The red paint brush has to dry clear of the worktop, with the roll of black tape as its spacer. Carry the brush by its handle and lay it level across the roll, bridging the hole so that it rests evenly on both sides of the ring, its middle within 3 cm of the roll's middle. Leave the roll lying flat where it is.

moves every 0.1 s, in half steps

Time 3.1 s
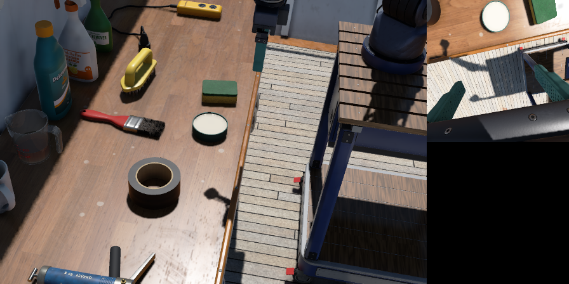C543 R532667495499600500516501599110e615564579

hold
R486506501500500503500
R464514503501500507500
R432530507504502515500
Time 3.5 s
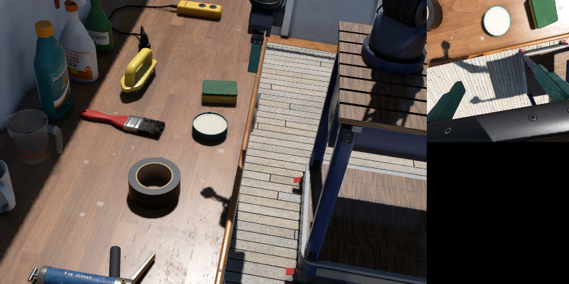C543 R529668495496600500516501599110e614565578

R403542509507504525493
R383552510507504535500
R375554511508504542491
R377554512508504547500e481530444
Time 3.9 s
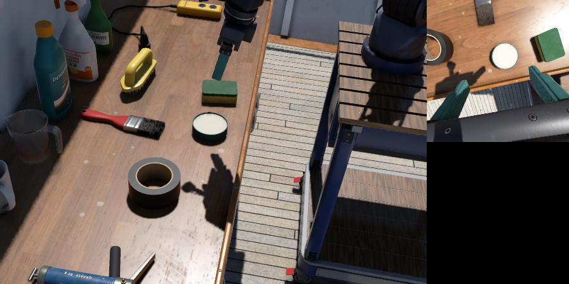C543 R508678497476597505518500598094e608569572

R380554512510506548490e487534434
R385552511510504548500e492538428
R386554513510504548491
R386558513510504548500
